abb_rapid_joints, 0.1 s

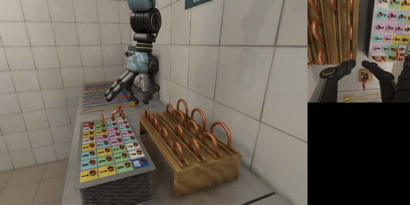R joints 17 69 22 98 -48 29 -143, 676 -3 177, -10 -1 -99, -99 0 10, 16, tips 0 -20 176, 30 125 157, 0 19 178, -30 125 157. Torso joints 931. Camera 511 -628 382, 31 89 -32, 94 -33 -2
MoveAbsJ [17.0,69.2,21.6,97.6,-47.6,29.4,-143.1], vmax, fine, tool0;
g_MoveTo 15.7;
Set_thumb [0.0,-20.2,176.3];
Set_index [30.3,124.8,156.9];
Set_middle [0.0,18.8,177.7];
Set_ring [-30.3,124.8,156.9];
Set_torso [931.2];

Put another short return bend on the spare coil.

MoveAbsJ [17.0,71.5,22.7,93.4,-47.6,31.5,-144.1], vmax, fine, tool0;
g_MoveTo 16.2;
Set_thumb [0.0,-20.4,176.3];
Set_index [30.3,124.7,157.0];
Set_middle [0.0,19.0,177.7];
Set_ring [-30.3,124.7,157.0];
